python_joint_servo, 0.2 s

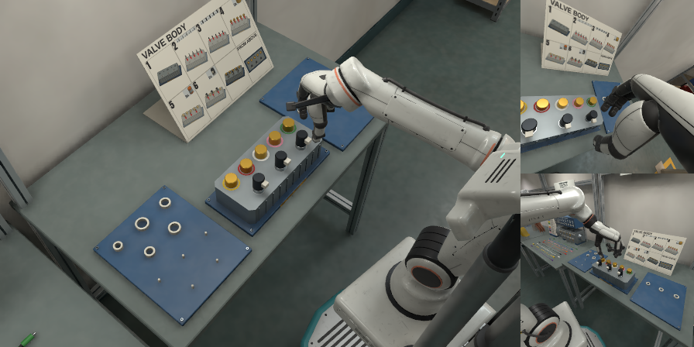R joints -16 -26 113 -50 80 27, 464 34 251, 0 0 -100, 87 -49 0, 55, tips 21 28 176, 34 104 178, 9 105 178, -14 57 93, -31 55 85. Torso joints 387. Base. Camera -111 679 1224, 45 -38 -81, -64 -77 0
arm.servo_j([-0.280, -0.454, 1.971, -0.874, 1.392, 0.476])
arm.gripper.move(0.055)
arm.move_thumb(0.021, 0.028, 0.176)
arm.move_index(0.034, 0.104, 0.178)
arm.move_middle(0.009, 0.105, 0.178)
arm.move_ring(-0.014, 0.057, 0.093)
arm.move_little(-0.031, 0.055, 0.085)
torso.move(0.387)
base.move(0.000, 0.000, 0.000)

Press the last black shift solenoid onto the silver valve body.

finish()
